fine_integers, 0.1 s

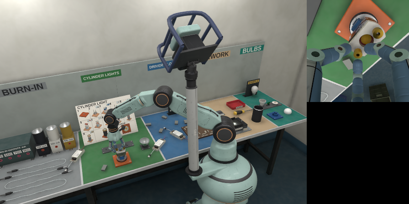R 293 565 108, 0 0 -100, -99 -13 0, 25, tips 0 -21 146, 18 10 146, -18 10 146. Base. Camera -864 642 1082, 83 -25 -49, -31 -95 -5
29273,56510,10819,-23585,20739,38,2532,0,-2066,14633,1781,1032,14604,-1807,1016,14632,0,0,0

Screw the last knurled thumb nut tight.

29263,56493,10791,-27952,14332,41,1816,0,-1666,14633,1481,833,14604,-1407,816,14632,-1,9,1
